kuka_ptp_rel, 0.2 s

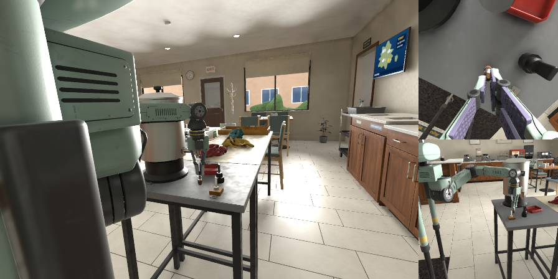R joints -63 106 90 99 75 88 -72, 727 104 71, 0 0 -100, 58 -81 0, 7. Torso joints 606. Base. Camera 58 -265 338, 89 42 -18, 42 -91 -5

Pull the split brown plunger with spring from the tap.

PTP_REL {A1 0.03, A2 -0.30, A3 0.39, A4 0.12, A5 0.36, A6 -0.35, A7 -0.06}
GRIP(0.0)
